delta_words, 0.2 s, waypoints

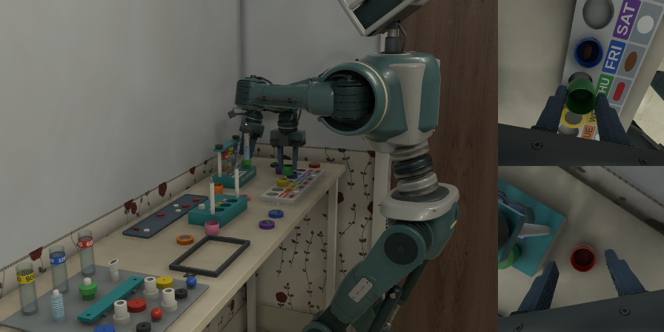R -19 491 2030, -24 97 -10, -39 0 92, 60. L 123 485 1821, 0 100 0, 93 0 -38, 37. Base. Camera 557, 0 26 97, 100 1 0

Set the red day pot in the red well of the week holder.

R left 1 down 13 away 1 close 8 L left 1 down 9 tipaway 0 close 3
